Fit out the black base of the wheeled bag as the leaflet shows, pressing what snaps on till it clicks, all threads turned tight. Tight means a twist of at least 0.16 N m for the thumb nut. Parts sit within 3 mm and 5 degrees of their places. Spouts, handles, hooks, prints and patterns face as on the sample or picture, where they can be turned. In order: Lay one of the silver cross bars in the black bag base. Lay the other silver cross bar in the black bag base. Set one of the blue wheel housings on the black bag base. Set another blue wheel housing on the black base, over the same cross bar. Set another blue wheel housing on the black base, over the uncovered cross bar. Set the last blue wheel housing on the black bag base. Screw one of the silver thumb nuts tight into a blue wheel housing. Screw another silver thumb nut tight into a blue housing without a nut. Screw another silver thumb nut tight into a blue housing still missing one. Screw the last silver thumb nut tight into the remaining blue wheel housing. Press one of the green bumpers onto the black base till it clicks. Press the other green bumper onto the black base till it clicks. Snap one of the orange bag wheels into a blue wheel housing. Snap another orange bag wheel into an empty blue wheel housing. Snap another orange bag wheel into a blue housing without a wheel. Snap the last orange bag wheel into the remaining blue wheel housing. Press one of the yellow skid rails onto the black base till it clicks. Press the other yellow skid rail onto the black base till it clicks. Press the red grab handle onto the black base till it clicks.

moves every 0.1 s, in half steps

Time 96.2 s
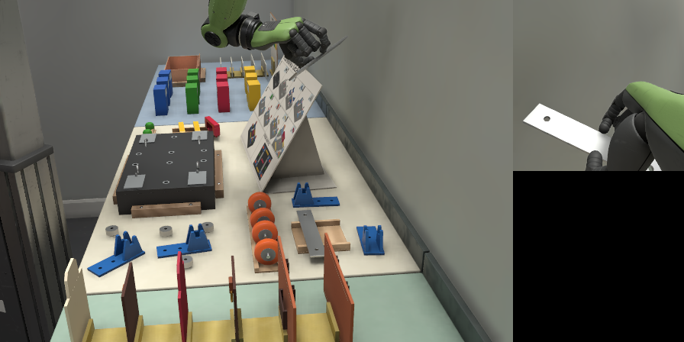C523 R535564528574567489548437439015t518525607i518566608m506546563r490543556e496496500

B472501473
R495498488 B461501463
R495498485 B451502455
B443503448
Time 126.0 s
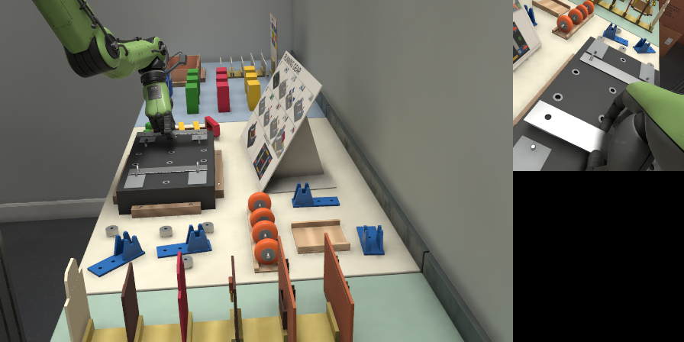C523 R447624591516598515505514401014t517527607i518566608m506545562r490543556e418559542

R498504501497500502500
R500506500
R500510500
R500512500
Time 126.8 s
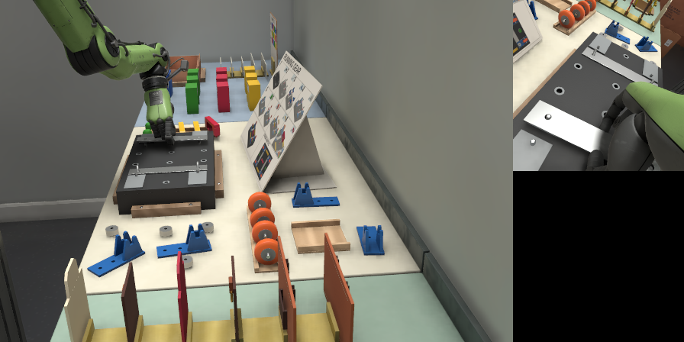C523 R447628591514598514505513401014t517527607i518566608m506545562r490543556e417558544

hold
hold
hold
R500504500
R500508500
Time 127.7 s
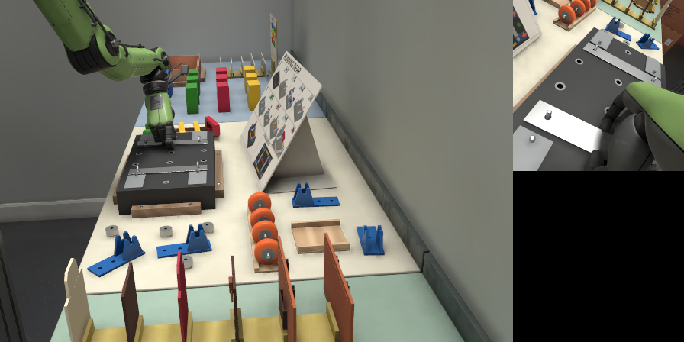C523 R447631591514598514505514401014t517526607i518566608m506545562r490543556e417558545

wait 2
Rt500505497i501495498
Rt500500499i500499500
Rt500498500i500501500
Rt500497500i500503500
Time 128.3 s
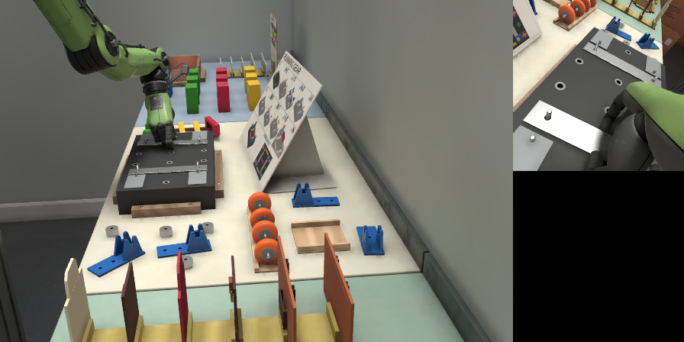C523 R447631591514598514505514401015t517525607i518566607m506545562r490543556e417558545

Rt499496500i499504500
Rt499495500i499507501m500499503r500499502
Rt500497500i499507501m500499506r500499505
Rt500499499i499507501m500500506r500499506
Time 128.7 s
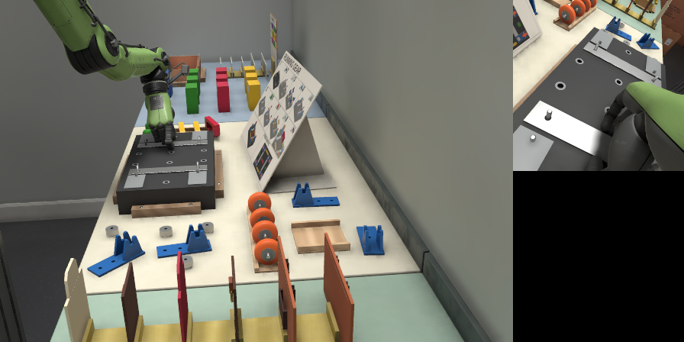C523 R447631591514598514505514401022t516520607i517571607m506544566r490542558e417558545

Rm500500506r500499506
Ri499504501m500500505r500499505
Rm500499504
Rm500500503r500500502
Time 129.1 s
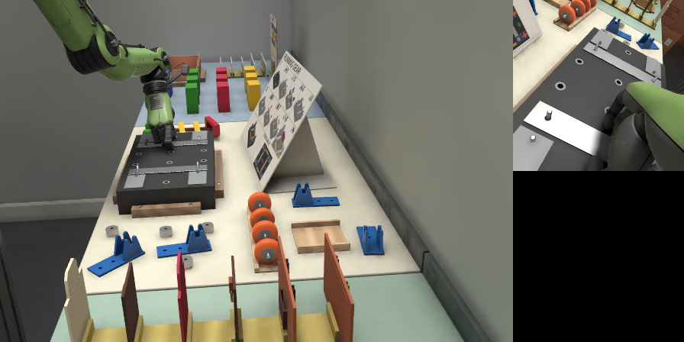C523 R447631591514598514505513401023t516520606i517574607m506544573r490540565e417558545

Rr500500501
Ri499503502m500500501
Ri499502502
R500498500
R501490502503500498500
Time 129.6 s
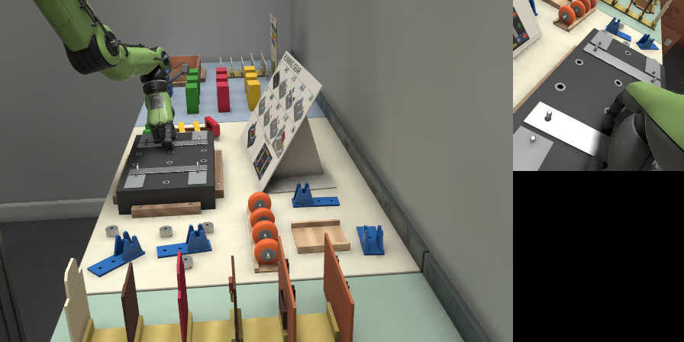C523 R447630591514598514505513401024t516520606i516575608m506544574r490540566e417558545

R501474502507498496500
R502456503510496494500i500499499
R500446500510496494500i500498499
R498442497510494494500i500498499
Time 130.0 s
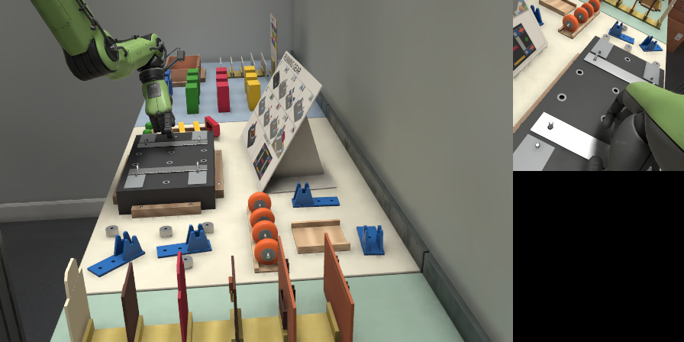C523 R447620592518596521508520402024t516520606i516575608m506544574r490540566e418560539

R497450495510496494500
R497462495507496496500i500499500
R497478495503498498500
R499490498
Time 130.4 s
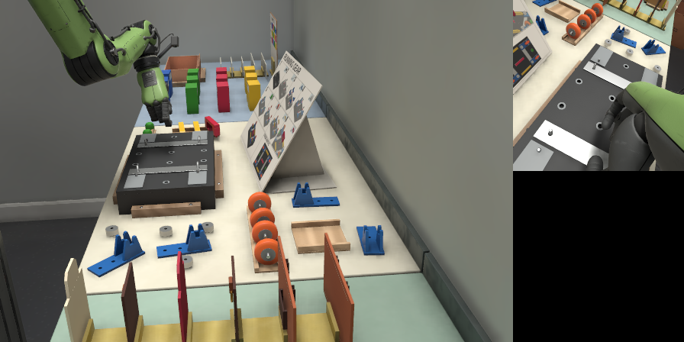C523 R446613591520594526511525404023t516520606i516573608m506544574r490540566e419561533

hold
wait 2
Rt500500502i500501502
Rt501495508i500508510m499501511
Rt503485516i501520517m499512533
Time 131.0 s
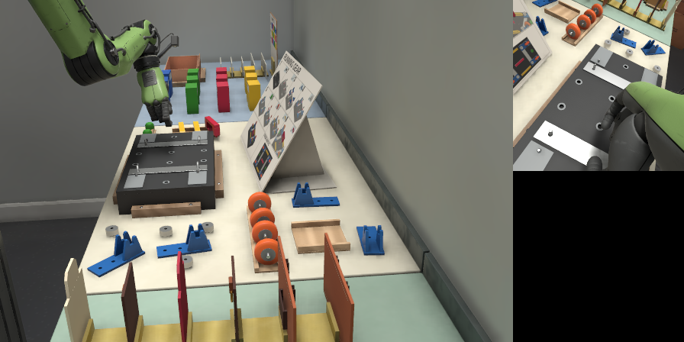C523 R447613591520594526511524404026t517519609i516577612m506543578r490540566e419561533

Rt501474515i505526513m499541546
Rt498474507i506518505m501554536
Rt498485500i505509499m501545515
Rt498493499i503504499m501526502
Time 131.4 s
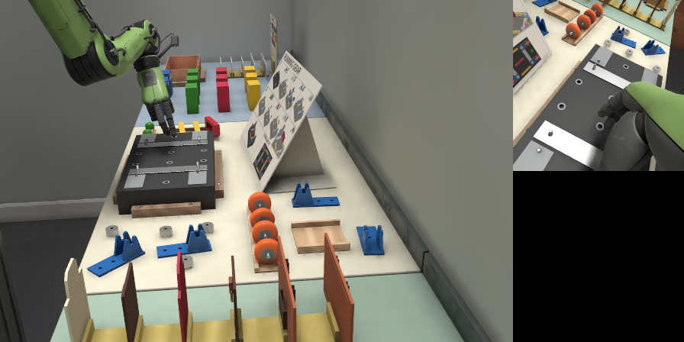C523 R447613591520594526511524404094t516490624i522603625m506595626r490540566e419561533

hold
hold
hold
R509496495502500496500t500512501i500491501m500492499
